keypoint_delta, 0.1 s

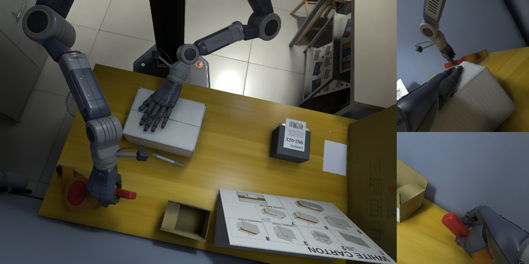R -193 777 41, 4 99 -11, -24 -10 -97, 16, tips 15 30 124, 23 61 125, 4 62 125, -10 42 56, -22 42 51. L -88 838 324, -22 89 -41, 40 46 79, 29, tips 55 -104 74, 27 -143 97, 5 -153 102, -17 -145 97, -40 -123 85. Base. Camera 1645, 7 95 29, 100 -7 0

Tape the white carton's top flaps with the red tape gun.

R499460496469498503476502532t503531487i498482493m500484491r500499500l501499501 L500508499501499500505505506t499500501i500503503m500503503r500501501l500500499 B500500500
